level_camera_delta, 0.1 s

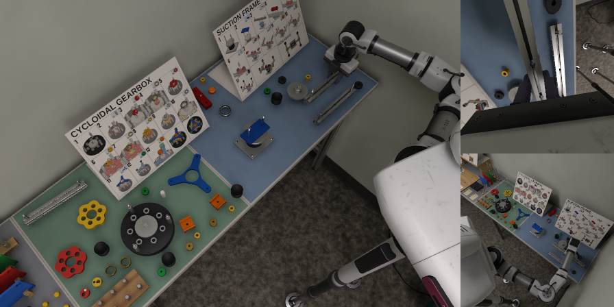R 397 1127 887, 0 100 0, 69 0 -73, 25. Base. Camera 1227, 1 89 45, 100 -1 0

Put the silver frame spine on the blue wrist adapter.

R463479465500500500475
